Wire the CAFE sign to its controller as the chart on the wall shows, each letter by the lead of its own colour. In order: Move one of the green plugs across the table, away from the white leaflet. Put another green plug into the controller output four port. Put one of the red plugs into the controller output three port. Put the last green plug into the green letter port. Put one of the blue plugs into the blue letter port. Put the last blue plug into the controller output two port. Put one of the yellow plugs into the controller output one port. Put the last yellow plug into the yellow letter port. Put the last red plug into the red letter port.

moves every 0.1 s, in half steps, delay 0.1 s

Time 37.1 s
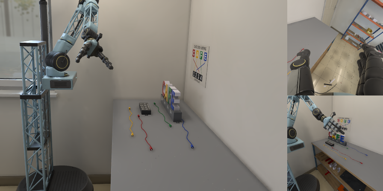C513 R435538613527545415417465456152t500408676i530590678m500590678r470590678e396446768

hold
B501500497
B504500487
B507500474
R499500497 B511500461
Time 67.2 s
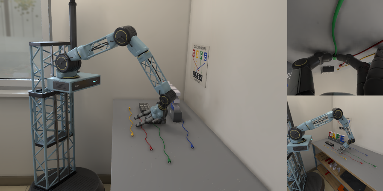C513 R520651688471581552407489465009t500481657i530624658m500513660r470625657e471504669

Rt500500501m500495500
Rt500504498i500499501m500492495r500497503
Rt500510494i500495504m500483488r500493506
Rt500516490i500492507m500476482r500493506
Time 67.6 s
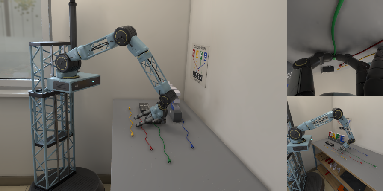C513 R520651688471581552407489465006t500481658i530624658m500511660r470624658e471504669

Ri500492507r500492506
Rt500517491i500492506m500475483r500492506
Ri500491507r500492506
Rm500475482r500492505
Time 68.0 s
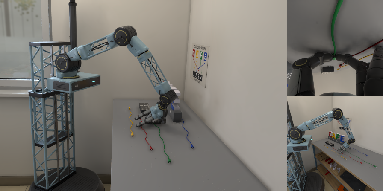C513 R520651688470581551407488465006t500481658i530619662m500511660r470614666e472504670

Rr500492505
Ri500492506r500492505
R497502501i500492506r500492505
R497496501
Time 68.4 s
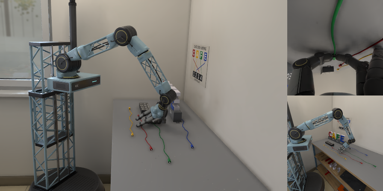C513 R520651688470581551407488464006t500481658i530618663m500511660r470604672e472504670

R497490501
R499484502i500492506
R500474504
R499466506499500497500t500514492i500495503m500479486r500499500
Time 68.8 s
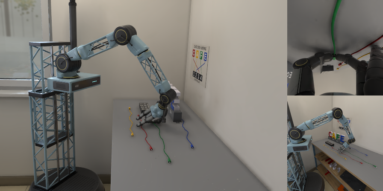C513 R520648688470580551407488465006t500482658i530611669m500511661r470600675e470501670

R498458515495502492500t500510494i500496503m500484490r500497501
R494454525491502485500t500508495m500487492r500497501
R494454534486502477500i500497502r500497501
R491456537483502471500i500499500r500497501
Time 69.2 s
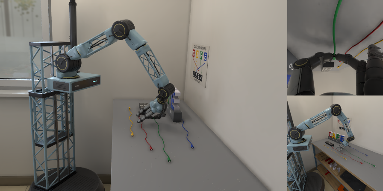C513 R519640692477585548406493466006t500482658i530606671m500511661r470597676e464488675

R490460539482502468500t500510494i500501499m500485491
R489462540480500467500t500511493i500501499m500482489
R491466541480498467500t500513492i500497501m500480487
R491470541480498467500t500515491i500496502m500478485
